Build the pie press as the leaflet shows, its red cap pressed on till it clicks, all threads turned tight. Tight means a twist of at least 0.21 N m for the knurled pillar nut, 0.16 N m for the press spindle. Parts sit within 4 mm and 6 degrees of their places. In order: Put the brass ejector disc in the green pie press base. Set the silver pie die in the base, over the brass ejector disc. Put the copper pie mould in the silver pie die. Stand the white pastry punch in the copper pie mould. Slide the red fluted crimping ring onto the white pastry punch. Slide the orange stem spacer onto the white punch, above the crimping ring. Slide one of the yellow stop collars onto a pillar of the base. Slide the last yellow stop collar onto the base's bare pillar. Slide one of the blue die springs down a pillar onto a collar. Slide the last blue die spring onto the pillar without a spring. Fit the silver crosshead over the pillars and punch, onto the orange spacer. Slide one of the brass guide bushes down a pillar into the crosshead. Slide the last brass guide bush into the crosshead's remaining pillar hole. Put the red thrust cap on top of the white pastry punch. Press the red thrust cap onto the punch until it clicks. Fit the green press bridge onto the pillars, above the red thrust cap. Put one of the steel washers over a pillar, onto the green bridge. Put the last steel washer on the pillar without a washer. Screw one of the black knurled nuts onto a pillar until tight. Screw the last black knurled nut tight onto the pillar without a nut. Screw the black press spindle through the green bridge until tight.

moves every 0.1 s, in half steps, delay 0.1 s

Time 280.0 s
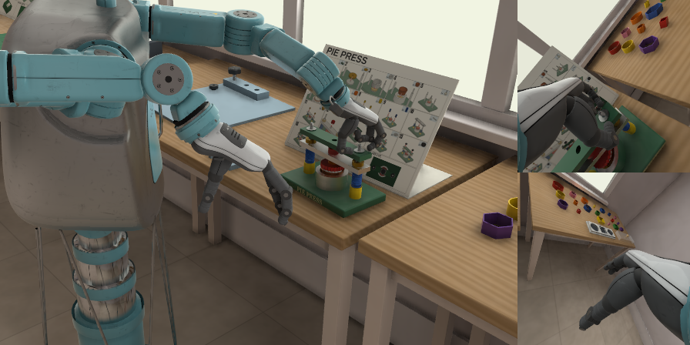C527 R497616447500600500599500485096t515488623i521606624m504606625e402564434 L560648566502600500408502462023t517480607i517429608m506456571e494593617

L500498500t500498500
L500496500t500496500
L500488500
L500476500
L497462503
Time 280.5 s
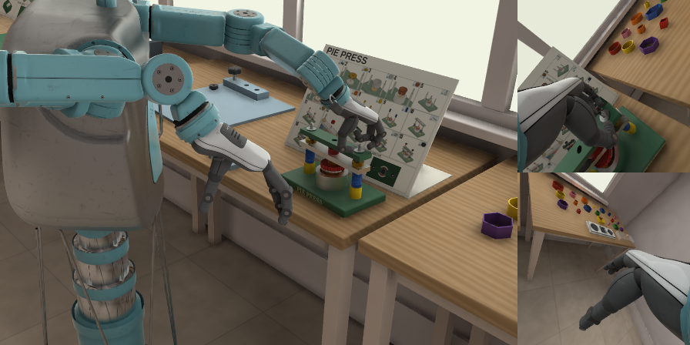C527 R497616447500600500599500485096t515488623i521606624m504606625e402564434 L560646566502600500407502462021t517478607i517429608m506456574e494592617

L492454512
L484458524
L473474535
L469490541
L474500536e493494546
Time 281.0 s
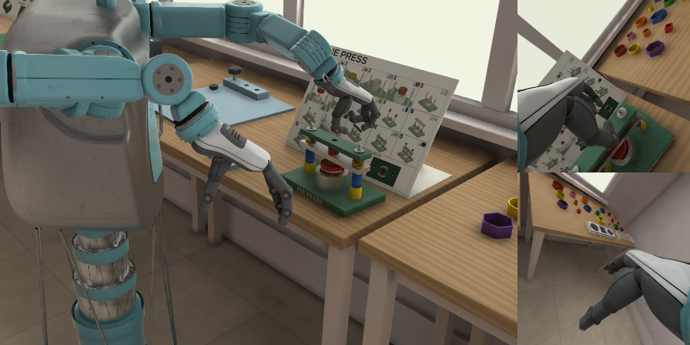C527 R497616447500600500599500485096t515488623i521606624m504606625e402564434 L556637571503600500407503462021t517478607i517429608m506456574e494588624

L482502525e494494533
L491502510
L497502503
hold
hold
